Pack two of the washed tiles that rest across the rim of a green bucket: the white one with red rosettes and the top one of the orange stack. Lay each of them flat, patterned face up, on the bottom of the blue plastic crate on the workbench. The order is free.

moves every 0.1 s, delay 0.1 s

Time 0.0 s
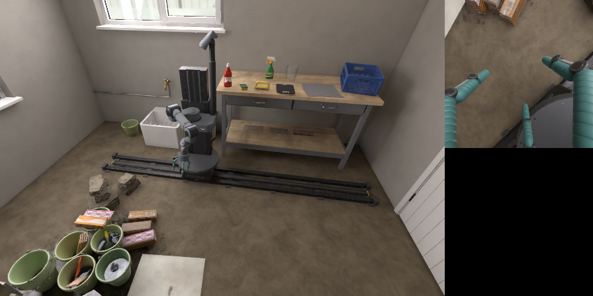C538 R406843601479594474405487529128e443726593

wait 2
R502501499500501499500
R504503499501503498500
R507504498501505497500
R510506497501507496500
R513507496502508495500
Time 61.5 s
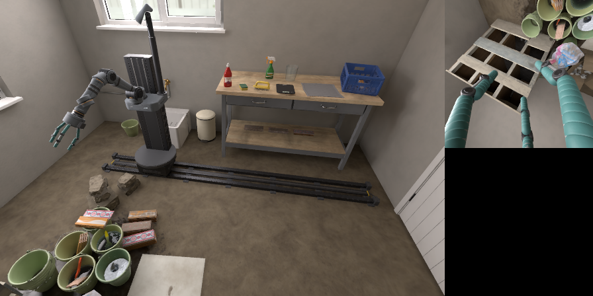C538 R261691500453564439548576543098e313622600

R477547513527496518500e499538473
R481544516526496516500e501539477
R484539518525496513500e501538481
R488535520523497510500e502536485
R492531520521497508500e502532487
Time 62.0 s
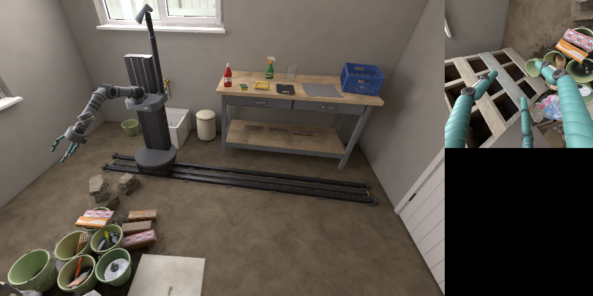C538 R250716508437571469523555580098e312642586

R495526518518498507500e502528489
R496522516515498505500e502526492
R497518514512498504500e502521494
R499513511509499503500e502514497
R500508508506500501500e501510498
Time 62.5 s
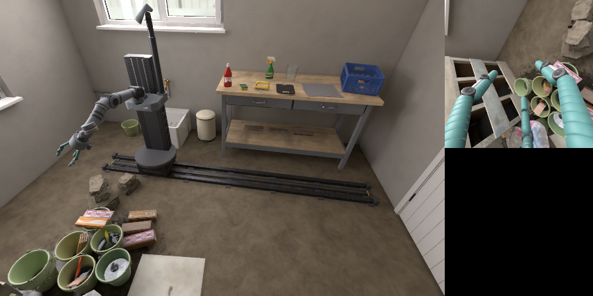C538 R248729518430571488515531594098e313657581

R500504504503500500500
hold
hold
R500501500
R500503500
R500507500e500508500
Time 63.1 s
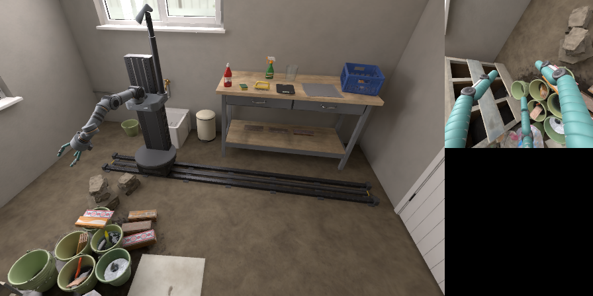C538 R248730519430571490514527595098e313660580

R500512500e500514499
R500516500e500517500
R500519500e500520500
R500524500e500524499
R500527500e500525499
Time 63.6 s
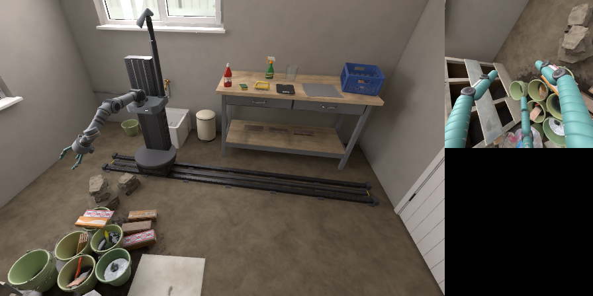C538 R248738519430571491514527595098e313668580

R500526500e500524499
R500521500e500520500
R500518500e500518500
R500518500e500519500
R500520500e500520500
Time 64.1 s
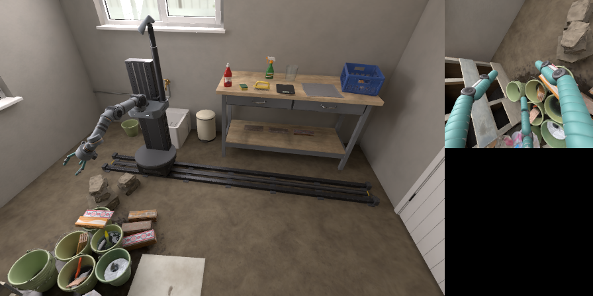C538 R248751519430571490514527595098e313680580

R500519500e500519500
R500518500e499518499
R500520500e499519499
R500522500e500522499
R500518500e500519500
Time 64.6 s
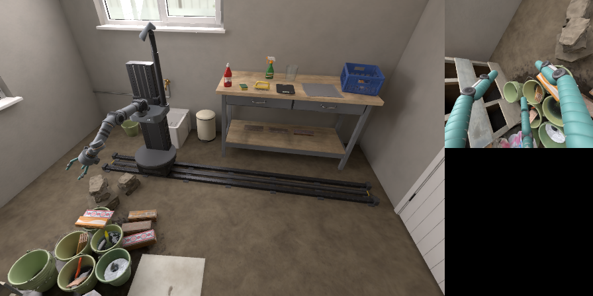C538 R248762519430571491514527595098e313691580

R500518500e500519500
R500521500e500521500
R500521500e500521499
R500517500e500518500
R500519500e500519500
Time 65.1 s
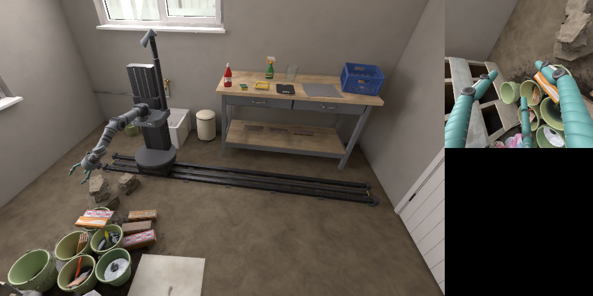C538 R248773519430571491514527595098e313702580

R500520500e500520500
R500519500e500519500
R500520501e500520499
R500518500e500518500
R500517500e500517500
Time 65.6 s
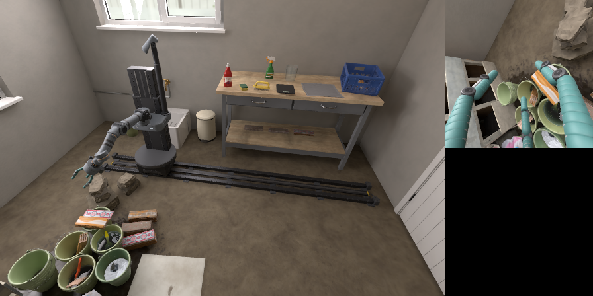C538 R248784519430571491514527595098e313713580

R500518500e500519500
R500518500e500519500
R500515500e500517500
R500510500e500512500
R500505500
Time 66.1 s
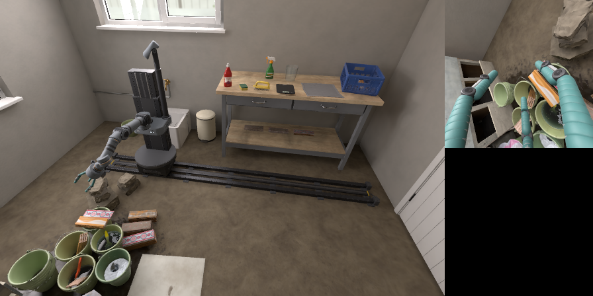C538 R248793519430571490514527595098e313723580

hold
hold
hold
hold
hold
R500502500e500503500
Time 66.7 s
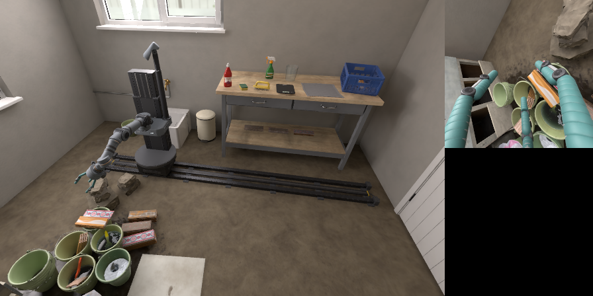C538 R248794519430571490514527595098e313724580

R500507500e500508500
R500511500e500512500
R500515500e500515500
R500519500e500519500
R500524500e499522498
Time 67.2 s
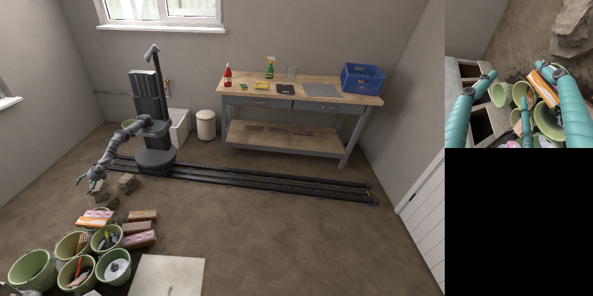C538 R248799519430571490514527595098e313729580

R500527500e499524498
R500525500e500524499
R500521500e500521500
R500519500e500520500
R500522500e500523499
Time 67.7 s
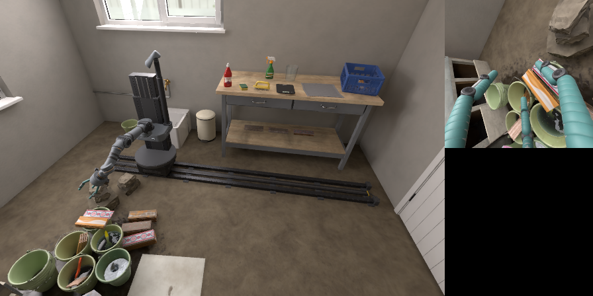C538 R248812519430571491514527595098e313741580

R500521500e500521499
R500517500e500517500
R500518500e500518500
R500520500e500520500
R500519500e500519500
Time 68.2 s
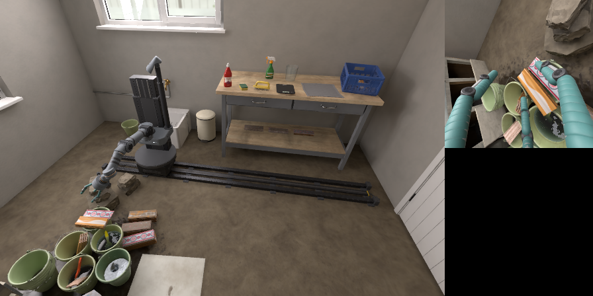C538 R248823519430571490514527595098e313752580

R500518500e500519500
R500520500e500520500
R500520500e500520500
R500520500e500520500
R500520500e500520500
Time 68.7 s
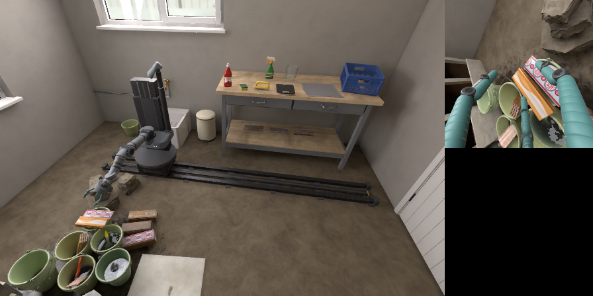C538 R248834519430571490514527595098e313763580

R500519500e499518499
R500520500e500520500
R500520500e500521500
R501521500e500521499
R500522500e500522500
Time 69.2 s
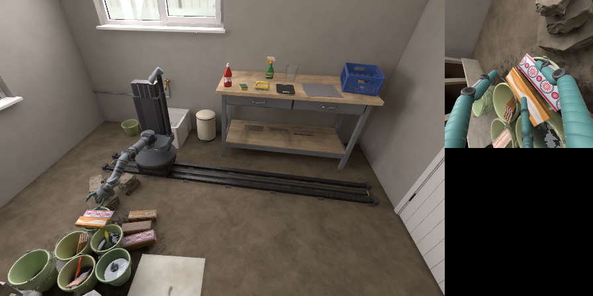C538 R248845519430571490514527595098e313775580

R500522500e500523500
R500521500e500522500
R500518500e500520500
R500514500e500516500
R500509500
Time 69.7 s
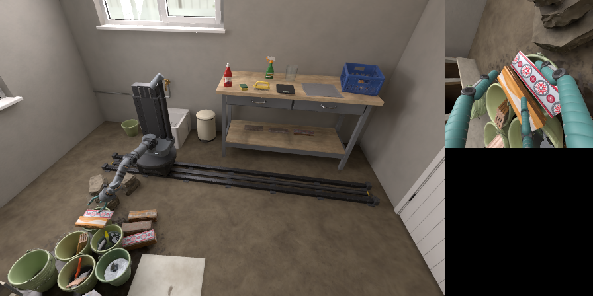C538 R248857519430571490514527595098e313787580

R500505500e500505500
Re500503500
hold
hold
hold
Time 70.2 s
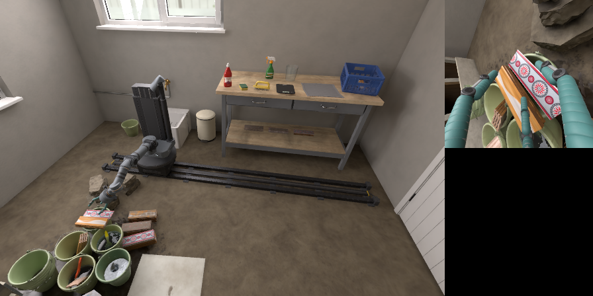C538 R248859519430571490514527595098e313789580

hold
R499503500
R499505499
R499506498
R499505498501500501500
R498505498
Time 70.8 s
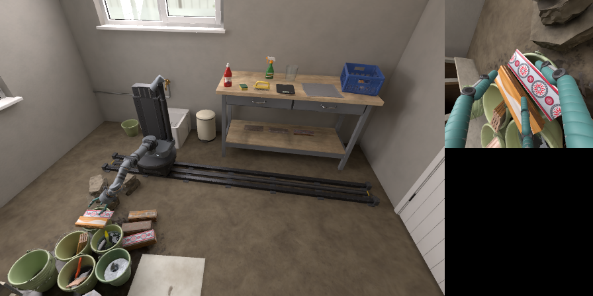C538 R247861518430571491514527595098e313791580

R498506498500500500500
R499505499
R499506500
R500506500
R500506499
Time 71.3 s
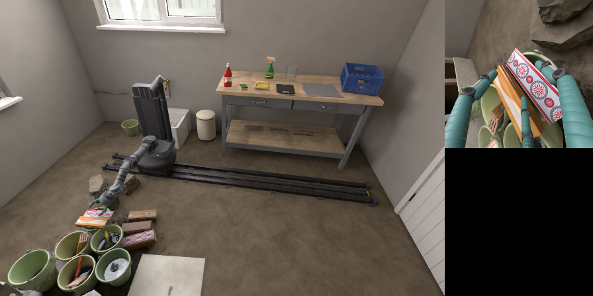C538 R247864518430571491514526595098e312794579

R500505499
R500506500
R500506500
R500506500
R500505500
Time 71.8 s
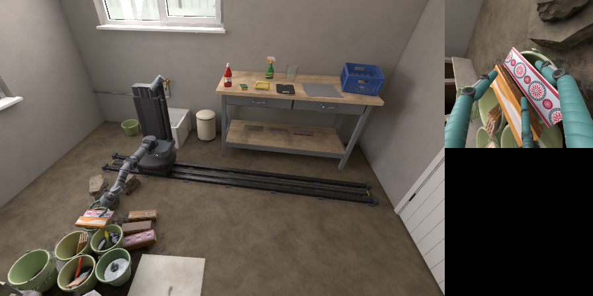C538 R247868518430571491514526595098e312796579

R501505500
R500504500
R500503500
R500503500
R500504500
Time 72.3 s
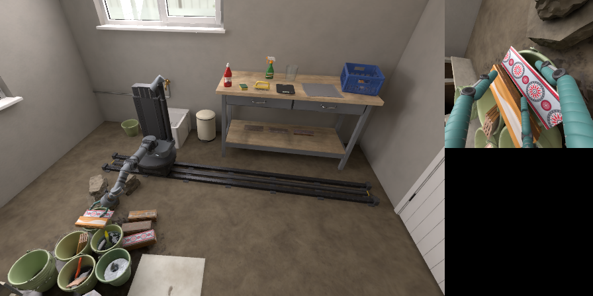C538 R247870518430571491514526595098e312798578

R500504500
R500504500
R499500501
hold
hold
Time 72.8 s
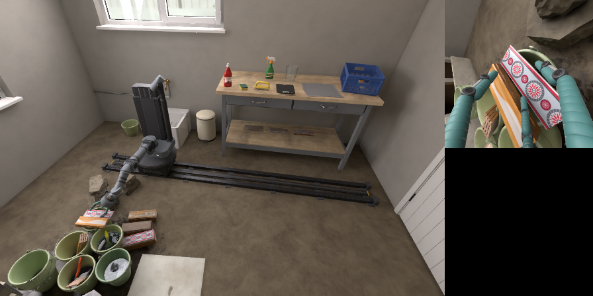C538 R247870518430571491514527595098e312798578

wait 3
R500501502
R500502504500498500500
R500502506501497500500
R501501508501497500500
R501501508501497500500
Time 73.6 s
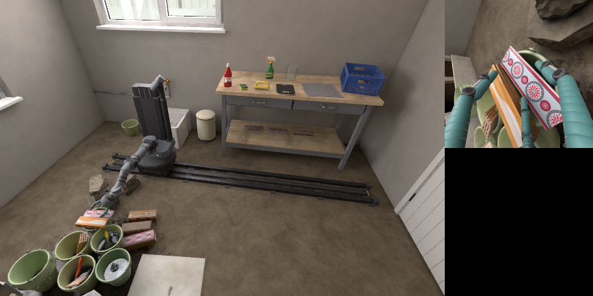C538 R247870519430571489512527596098e312796580

R501501507501497500500
R500499505501498500500
R500498502
R500496500
R499495499
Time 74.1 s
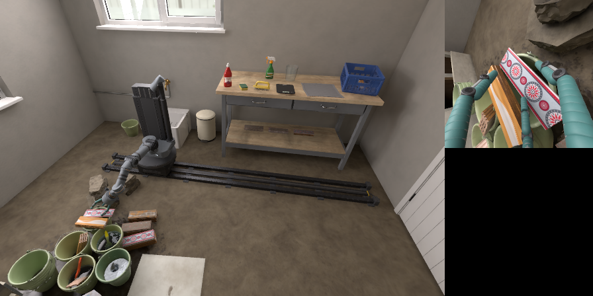C538 R247870522431571487508526596098e314792582

R496497498498503500500
R492500496496506500500
R490502496496507500500
R490501496496507499500
R490501495495507499500
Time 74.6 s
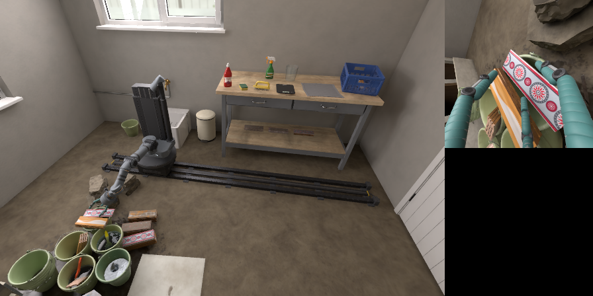C538 R244869521430570489515530594098e312794581

R491501496496507500500
R495501498498504500500
R498500499
hold
hold
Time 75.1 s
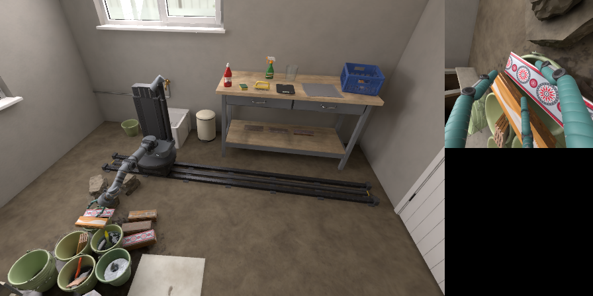C538 R241870519430571492524535591098e308798579

hold
R500502499499500500500
R499504499
R499505499
R500505500
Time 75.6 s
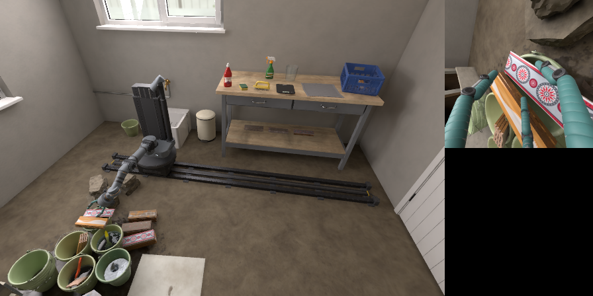C538 R240871519430570491524535590098e308799579

R500506500
R500505500
R500504500
R501503500
R500502500
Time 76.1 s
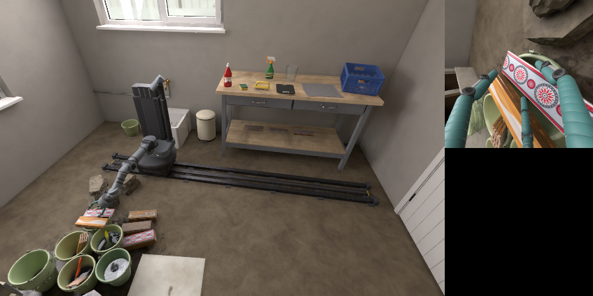C538 R240873519430570491524536590098e307801579

R500501500
hold
hold
R500500500500500500476
hold
hold
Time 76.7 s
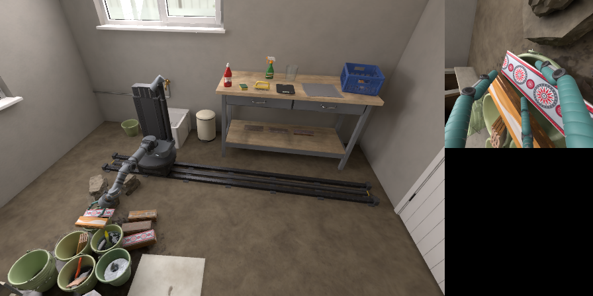C538 R240874519430570491524536590097e308801579

hold
hold
hold
hold
hold
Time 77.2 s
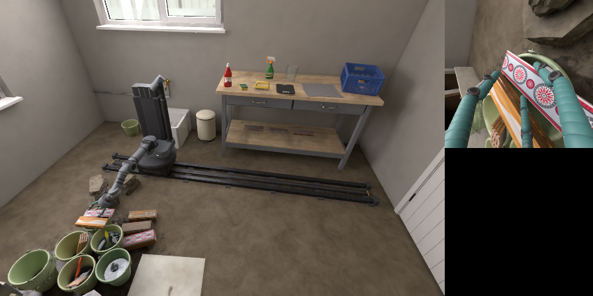C538 R240874519430570491524536590088e308801579

hold
hold
R500490500
R501480500500499499500
R505467500500494499500
